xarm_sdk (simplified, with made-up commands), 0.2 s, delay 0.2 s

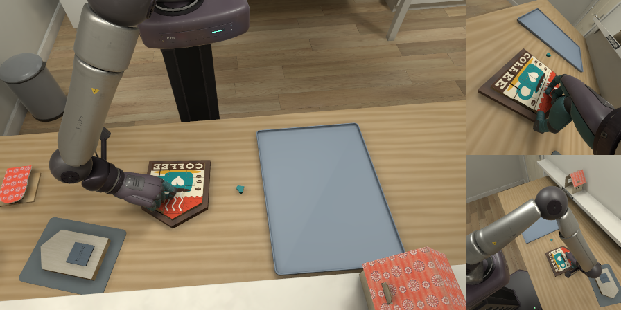R 466 -145 25, -2 1 -100, 19 98 1, 26, tips 16 19 107, 16 75 108, 6 45 62, -10 43 56, -22 42 51. Base. Camera 856 9 750, -55 7 -83, 19 98 -4
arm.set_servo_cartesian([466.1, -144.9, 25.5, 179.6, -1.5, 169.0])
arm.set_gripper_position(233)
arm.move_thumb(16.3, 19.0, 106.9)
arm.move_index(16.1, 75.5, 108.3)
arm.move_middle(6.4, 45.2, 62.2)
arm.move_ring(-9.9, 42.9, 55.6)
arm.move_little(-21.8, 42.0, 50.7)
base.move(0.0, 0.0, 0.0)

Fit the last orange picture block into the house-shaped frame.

arm.set_servo_cartesian([466.2, -147.7, 22.0, 179.6, -1.5, 169.0])
arm.set_gripper_position(104)
arm.move_thumb(15.8, 26.1, 104.3)
arm.move_index(17.3, 67.4, 105.0)
arm.move_middle(6.4, 44.4, 62.9)
arm.move_ring(-10.2, 42.3, 56.1)
arm.move_little(-21.4, 42.0, 50.7)
base.move(-0.2, 0.1, 0.0)
